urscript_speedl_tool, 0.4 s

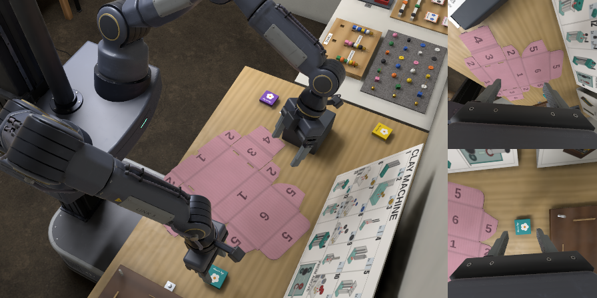R -21 1029 373, 16 98 -8, -46 1 -89, 60. L 159 948 651, -32 93 -20, 39 -7 -92, 90. Base. Camera 1896, 0 83 56, 100 0 0

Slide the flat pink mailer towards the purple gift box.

speedl(in_tool([0.001, 0.001, -0.001, 0.00, 0.00, 0.00]), a=5) # right
rq_move(116) # right
speedl(in_tool([0.031, 0.068, 0.150, -0.16, -0.24, -0.61]), a=5) # left
rq_move(46) # left
set_base([0.000, 0.000, 0.000])
